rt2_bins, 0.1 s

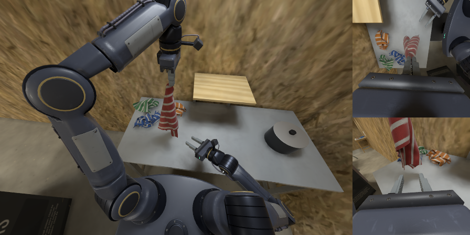R 365 -28 173, 56 78 -28, 79 -60 -10, 41. L 448 85 502, 0 0 -100, -100 8 0, 2. Base. Head 8 52. Camera 47 10 791, 61 9 -79, 14 -99 0

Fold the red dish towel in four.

0 128 128 128 128 128 128 160 128 128 128 128 128 128 249 128 128 128 128 128
